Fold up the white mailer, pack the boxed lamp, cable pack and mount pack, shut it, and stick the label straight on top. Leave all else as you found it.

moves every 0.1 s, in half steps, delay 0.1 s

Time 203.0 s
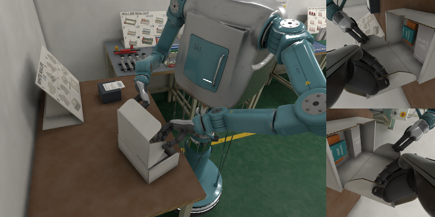C538 R475645423439557445567500425000t516540623i521554624m504555624e504625534 L510645383437557447565500424001t516461623i521446624m505444624e599574351

R524524515492500509500t500505499 L518522521492500509500i500504499m500501500
R523528520492500512500 L521526521491502511500t501495499m500501500
R521532518492500512500 L521532518491502511500
R521536518491500511500i499496499 L520536517491500511500m500501500
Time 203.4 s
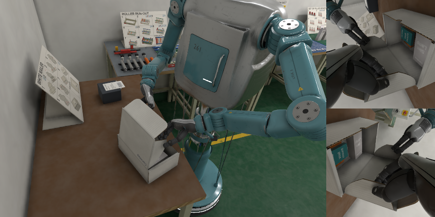C538 R480648425434550443565500424000t515540623i521555624m504555624e511625538 L512648387435551443566500425001t515462623i521447624m505445624e600581353

R520540517491498511500 L518538516491500511500t501494498i499504498e500540518
R518542516491498511500m500499500 L517540515489500512500m500501500e496538520
R514540512491500511500t501506498i500495498 L515540513491500511500
R512540511494500510500 L511536512492500509500i500505499
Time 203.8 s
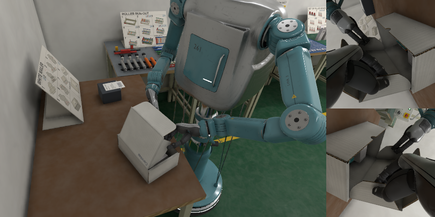C538 R484655428431541440566500425000t515540623i520555624m504555624e515624544 L516656391431541440566500425000t515461623i520447624m505446624e601589357

R508528507496500507500 L506526508495500506500
R503514503
L500502500i500505498m500501500
R501502498500500500500 Lt501493498
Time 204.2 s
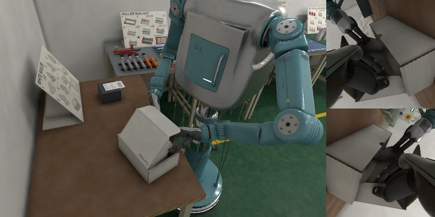C538 R485660430429534439565500424000t514540623i521554624m504554624e517623545 L518661392429535439566501425000t515461623i521447625m505446624e600594360

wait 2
R498502499 Lt501495499i500504499
Lt500499500i500501500
Lt500501500i500499500m500499500
Lt500501500m500498500
Lt500502500i500498500m500497500
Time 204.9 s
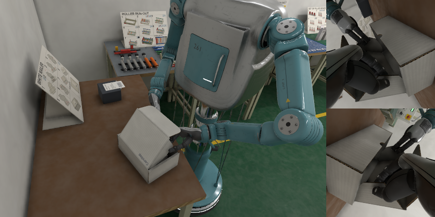C538 R485661430429534439565500424000t514540623i521554624m504554624e517623545 L518661392429535439566501425001t515463624i521446625m505447624e601594360

Lt500502499i500497500m500497500
Lt500505499i500493500m500494500
Lt500506500i500493500m500494501
Lt500505501i500495501m500495501
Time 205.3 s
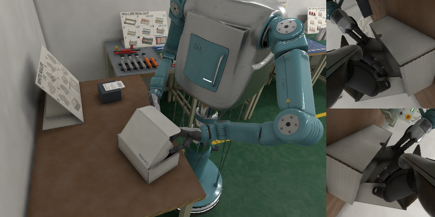C538 R485661430429534439565500424000t514540623i521554624m504554624e517623545 L518661392429535439566500425009t515467623i521443625m505443624e601594360

Lt500504501i500497501m500497501
L502500501
L505500504t499500500
L513500509t500498500
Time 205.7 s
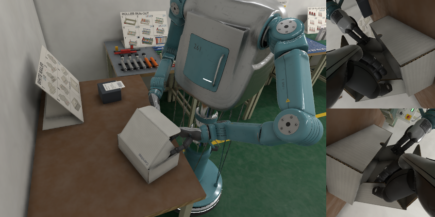C538 R485661430429534439565500424000t514540623i521554624m504554624e517623545 L518661392429535439566501425021t515473624i521437625m505437625e601594360

L530498521
L545498534e539516510
L551498539
L553496528501496498500t500503500i500496500m499495500
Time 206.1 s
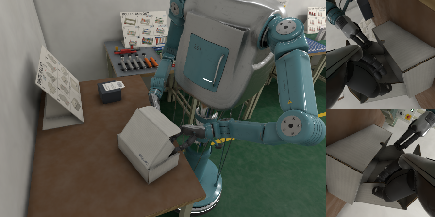C538 R485661430429534439565500424000t514540623i521554624m504554624e517623545 L523660397429536439566500424020t515472624i521437626m505437625e605596361

L556490491511478494500t500509500i500490500m499490500
Rt501505499i500494498 L561484455518460489500t500514500i500485500m500485500
L563482438522452487500t500517500i500483500m500484500e552474492
L560480435523452489500t500511500m500488500e546468490
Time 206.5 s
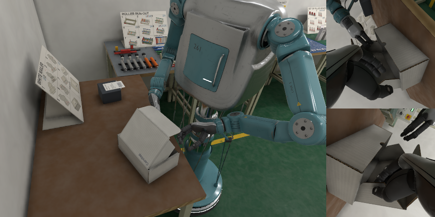C538 R485661430429534439565500424000t514539623i521554624m504554624e517624545 L536659395441543432576502435037t515480624i521427626m504427625e615596362

Rt502507498m500499500 L544478440521458494500m500494500e539468492
L528476450517466496500e529472494
L506472460513472498500e512480492
L482466469514474499500e492488491
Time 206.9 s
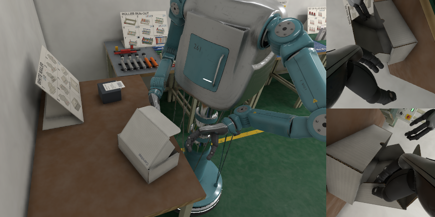C538 R485661430429534439565500424000t515539624i521553624m504554624e517623545 L547654383466557425592505461059t515490624i521416626m504416625e623589360

L453454475517468502500e464500490
L431442479523460504500e440508490
L423438485527460505500e426508491
L423442494529462507500
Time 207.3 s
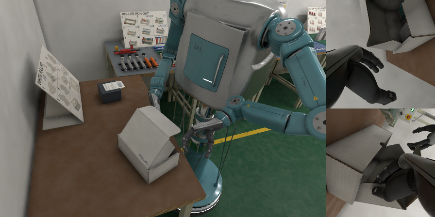C538 R485661430429534439565500424000t515539624i521553624m504553624e517624545 L539645377483566427598510485060t515491624i521416626m504416625e617588358

L430452510529468509500
L437462530529470512500
L444472552532470515500
L448480569536472516500e423540533
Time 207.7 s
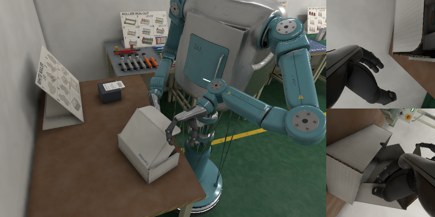C538 R485661430429534439565500424000t515539624i521553624m504553624e517624545 L525635380495580441598516513060t515491624i521416626m504416625e601591358

L450482578542472518500e429540539
L450484578544474520500e438540544
L451488577545476521500e451540547
L455492572545480518500
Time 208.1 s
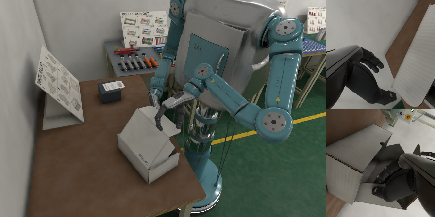C538 R485661430429534439565500424000t515539624i521553624m504553624e517624545 L514632396493594465590521538060t515491624i521416626m504416625e586600366

L467502556536486513500
L478514537522492508500
L488532519512496505500
L495540509
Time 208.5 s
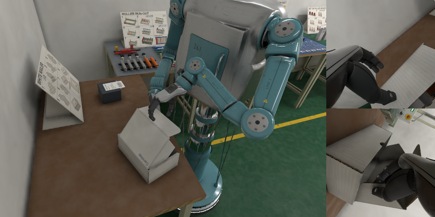C538 R485661430429534439565500424000t515539624i521553624m504553624e517624545 L506632409487598489583517553060t515491624i521416626m504416625e580607374

L499528502
hold
hold
L501502498
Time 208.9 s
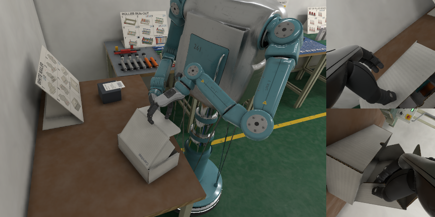C538 R485661430429534439565500424000t515539624i521553624m504553624e517624545 L505638411486599491582517554060t515491624i521416626m504416625e582609376

L500510497
Rt501505498i500496498 L498518499
Rt500502500i500499500 L500522500
R500500500t500499500i500501500m500501500 L500522500e504502501
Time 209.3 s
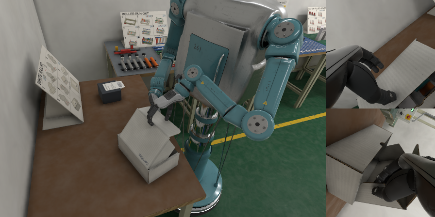C538 R485661430429534439565500424000t515539624i521554624m504553624e517624545 L505640410486599491583517554060t515491624i521416626m504416625e583609376

R503500503t500499500i500501500m500502500 L500516500e501498498
R511498509t500498500i500502500m500503500
R527496524t500498500i500503500m500503500
R544496538t500495499i500506500m500506500
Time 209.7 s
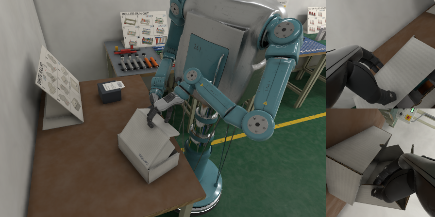C538 R487661431429535439565500424005t514535625i521555624m504556624e518623545 L505643410486599491582517554060t515491624i521415626m504416625e584609376

R550498546t501495499i500505501m500506501
R542496550m500503501
R503492564t500494500i500507501m500506501
R461490578498502499500t500496501m500506501 L500502500
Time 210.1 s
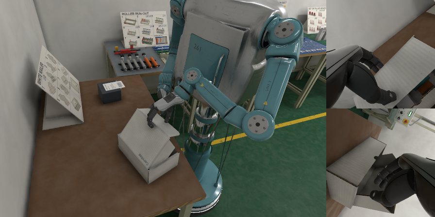C538 R496660441429535439566500424016t515530624i521561625m504562625e525619554 L505643410485599491582517554060t515491624i521415626m504416625e584609376

R442490585491506492500 L498508499499500502500
R445490584479514484500i500502500 L498514499497500503500i500501500
R453496587470522476500e479452548 L497522497496500505500t501500500
R463500587463528473500e490460536 L495526493496500505500
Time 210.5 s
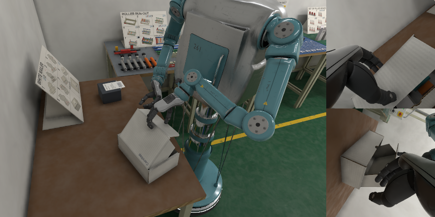C538 R485658459428535440560487421026t515526625i521567625m504567625e517608567 L505644410484598490582519554061t515491624i521415625m504416625e584610376

R468504589460530470500e500470527 L494528495496500505500i500502500
R469508590458530469500 L494528495496498507500
R469508590460530467500 L495528493492498512500t500497500
R469508590460530467500 L497530495491500513500t500496500m500501500
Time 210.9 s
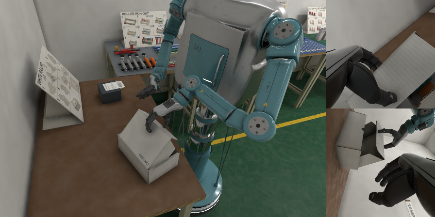C538 R478658478424535445537453420026t515526625i521567625m504567625e516601574 L504650409479597487581525554063t515493624i521415625m504416625e586611377

R471508591460532470500 L498536496491502513500t500492500i500504500m500502500
R472508590460532470500 L500542497492502512500
R470508588460532467500 L503538500i500505500m500503500
R469508590460530467500 L506532505497500503500
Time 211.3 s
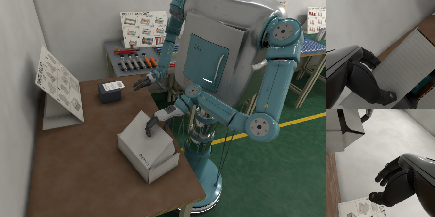C538 R471660497421538451506426433026t515526625i521567625m504567625e519599576 L503656409470594482579535551060t515491624i521416625m504417625e589614379

R471508591460530467500 L506524505500498500500t500495500i500503500m500501500
R472508590460532467500 L507522504503498497500t500497500i500501500e499500502
R472510587460532467500 L506518502502500494500t500498500e496498499
R468512581463530470500 L503514503504500493500t500499500i499500500
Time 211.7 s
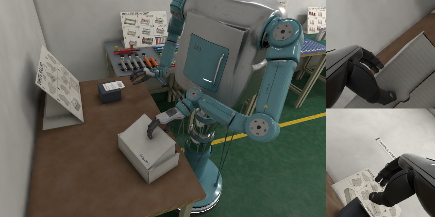C538 R465661517421543456475412459026t515526625i521567625m504567625e522598576 L505660410470594481578535552058t515490624i521417625m504417625e591615380

R469516563470524476500 L500508503510500482500i500499500
R470524540478518483500 L499500504518500473500m500499500
R465538512488510489500 L500498506521500467500t500501500i500498500m500499500
R461546493 L502500507522500466500m500499500
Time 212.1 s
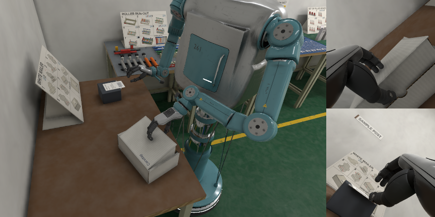C538 R458665528422546458457411482026t515526625i521567625m504567625e523599576 L505661411483598490582520554059t515490624i521416625m504415625e589614380

R472532489498502499500 L503506508521502470500
L505510507517502475500e481488494
Re494498500 L508516507512500484500m501503500
L509520505505500491500
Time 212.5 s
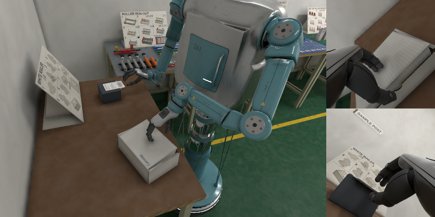C538 R454670527422547458456412484026t515526625i521567625m504567625e521605571 L507662413503600502584496555062t515490624i521415625m504413625e584612379

L508522507i500501500m501504501
L505520504501500498500
L503516503
L502512501m500502500
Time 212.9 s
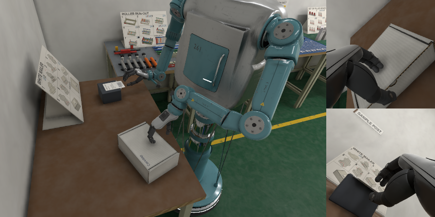C538 R454670527422547459456412483026t515526625i521567625m504567625e520605571 L508666414506600504583493555060t515491624i521415625m505416626e584613380

hold
L503504500501502498500t500498500i500503500m500504500
L503482500501508498500t500492500i500508500m500508500
L503460497501518498500t500488500i500512500m500512500
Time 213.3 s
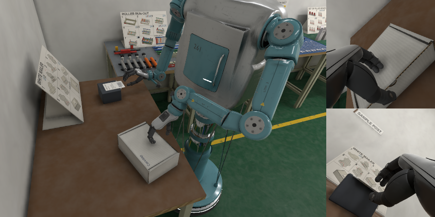C538 R454670527422547459456412483026t515526625i521567625m504567625e520605571 L508666414506600504584493554057t515490624i521417625m505419625e584613380

R500500500 L498456485502528501500t500490500i500506500m500505500
L497468473500536503500t500497500i500505500m500504500
L496482462500544503500t500497500e519454448
L496488456502550501500e522446445
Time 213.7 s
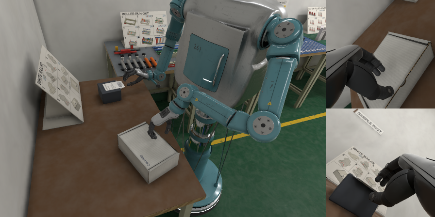C538 R454670527422547459456412483026t515526625i521567625m504567625e520605571 L508659410505600503594494534038t515480625i521427625m505427625e586608373

L495492451502554501500t500499500e522444448
L495494448500556503500t500497499i500502500m500501500e520442453
L495494445502556504500t500499500i500501500
L496494446503556503500
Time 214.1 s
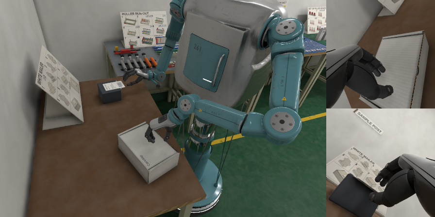C538 R454670527422547459456412483026t515526625i521567625m504567625e520605571 L507657400505600501600495495033t515477624i521429625m505429625e590596362

L496494446500556503500t500501500
L494494447500556503500m500499500
L494494447500556503500
L494494447500556503500
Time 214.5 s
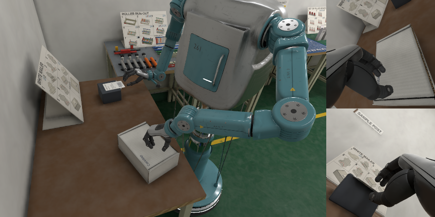C538 R454670527422547459456412483026t515526625i521567625m504567625e520605571 L506656388503600500590497456033t515477624i521429625m505429625e590584356

L495494448500556503500
L496494454503554503500
L498496472503534503500
L499498492502514501500
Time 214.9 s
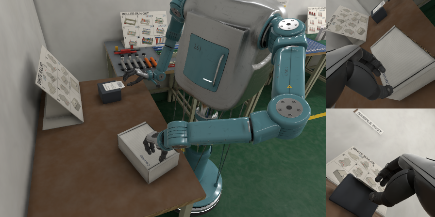C538 R454670527422547459456412483026t515526625i521567625m504567625e520605571 L505655378501600500567500426034t515478624i521429625m505428625e586582356

L500500500
hold
hold
R488502492
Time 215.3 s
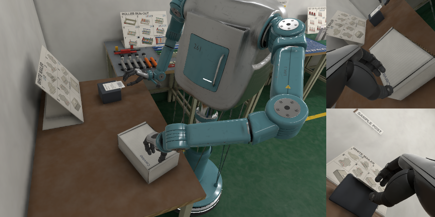C538 R454670527422547459456412483026t515526625i521567625m504567625e520605571 L505655377500600501565500424034t515478624i521429625m505428625e584583356

R476504482
R472504478
R473502479
R484502488
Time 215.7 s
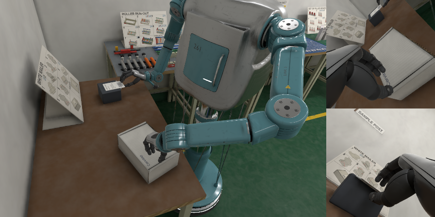C538 R449671524422547459456412483026t515526625i521567625m504567625e518607569 L505655377500600500565500424034t515478624i521429625m505428625e584583356

hold
R500500500
Rt500504500i500498500m500497500
Rt500506500i500496500m500495500
Rt500506500i500496500m500495500
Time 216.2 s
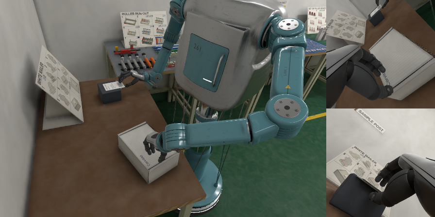C538 R448671523422547459456412483024t515527625i521567625m504567625e517607568 L505655377500600500565500424034t515478624i521429625m505428625e584583356

Rt500505500i500496500m500495500
Rt500505500i500496500m500495500
Rt500505500i500496500m500495500
Rt500505500i500495500m500495500
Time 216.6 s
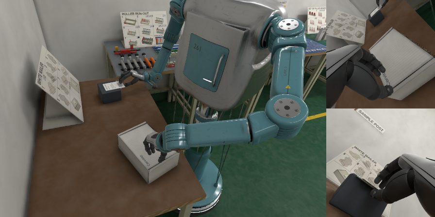C538 R448671523422547459456412483011t515534625i521561625m504560626e517607568 L505655377500600500565500424034t515478624i521429625m505428625e584583356

Rt500505500i500495500m500495500
Rt500505500i500495500m500494500
Rt500505500i500495500m500499500
Rt500503499i500495500
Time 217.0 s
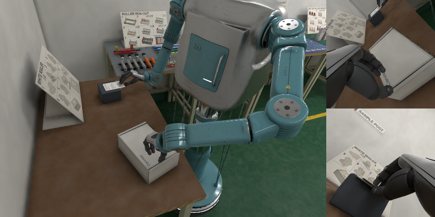C538 R448671523422547459456412483002t515539625i521556625m504555626e518607568 L505655377500600500565500424034t515478624i521429625m505428625e584583356

Rt500506498i500498499m500496498
Rt501511496i499496497m500493497
Rt501516494i499493496m500493497
hold
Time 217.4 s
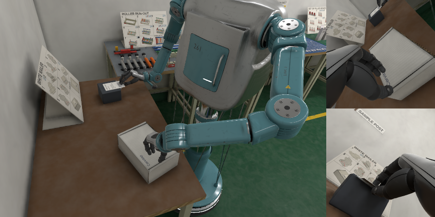C538 R448671523422547459456412483000t515540625i521554625m504555626e518607568 L505655377500600500565500424034t515478624i521429625m505428625e584583356

Rm501492496
Rt502513495
hold
hold
R502498501
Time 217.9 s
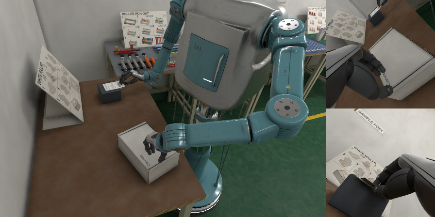C538 R448671523422546459457411483000t515542624i521553625m505555626e517607568 L505655377500600500565500424034t515478624i521429625m505428625e584583356

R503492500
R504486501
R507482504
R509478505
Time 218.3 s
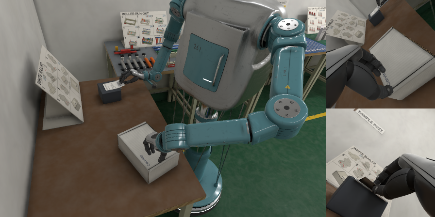C538 R448669523422547459456412483000t515543624i521553625m505554625e518606570 L505655377500600500565500424034t515478624i521429625m505428625e584583356

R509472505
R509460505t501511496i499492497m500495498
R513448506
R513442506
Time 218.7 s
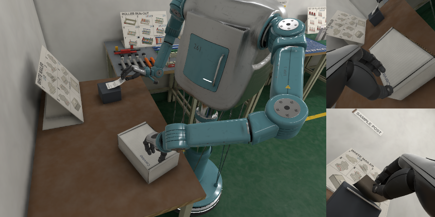C538 R450661524422547459456412483000t516543624i521554625m505553625e519601574 L505655377500600500565500424034t515478624i521429625m505428625e584583356

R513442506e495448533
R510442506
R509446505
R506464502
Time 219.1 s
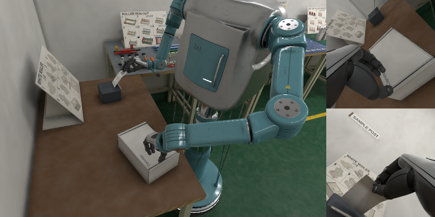C538 R453649525422547459456412483000t516543624i520554625m505553625e519590581 L505655377500600500565500424034t515478624i521429625m505428625e584583356

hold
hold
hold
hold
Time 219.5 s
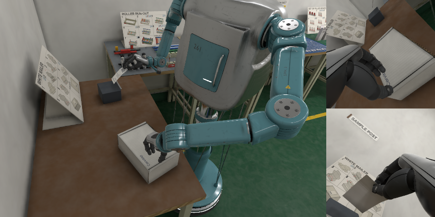C538 R453646525422547459456412483000t516543624i520554625m505553625e519586583 L505655377500600500565500424034t515478624i521429625m505428625e584583356

R516498461502498501500
R529498419502494501500t499511496
R536498398502492501500
R537498397503492503500
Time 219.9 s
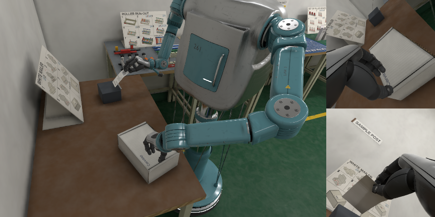C538 R457646515423547457457412482000t516542624i520553625m505552625e521589582 L505655377500600500565500424034t515478624i521429625m505428625e584583356

R539496398504490501500e515542473
R539496398503490500500e512544471
R539498398502490501500
R537498397502492501500
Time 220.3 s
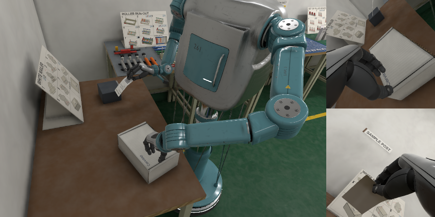C538 R465645493424547454459412477000t516542624i520553625m505552625e525598576 L505655378500600500565500424034t515478624i521429625m505428625e584583356

R536496398503490500500
R537496400504490501500
R539498398503490503500
R539498398502490501500e517546441
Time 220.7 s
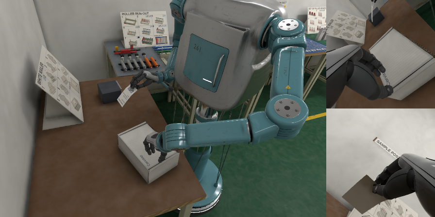C538 R473645472426547451462412473000t516542624i520553625m505552625e531609566 L505655377500600500565500424034t515478624i521429625m505428625e585583356

R537498397503490500500e516544437
R536498398503492500500e517542432
R537498400502492501500e519538429
R539498398502490501500e519532426
